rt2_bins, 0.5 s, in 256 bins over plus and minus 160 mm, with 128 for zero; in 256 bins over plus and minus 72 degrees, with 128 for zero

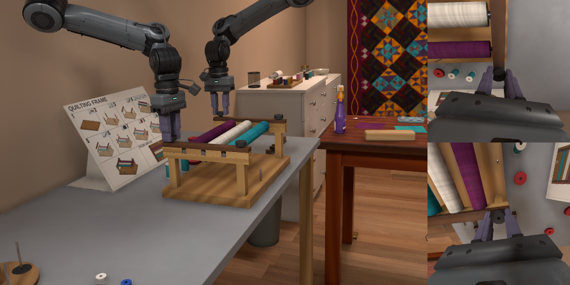R 318 -326 983, 0 0 -100, 84 55 0, 28. L 144 -34 980, 0 0 -100, -33 94 0, 27. Base. Camera -883 490 1262, 81 -53 -26, -56 -83 -6

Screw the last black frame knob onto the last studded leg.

0 128 128 129 128 128 128 148 128 128 128 128 128 128 149 128 128 128
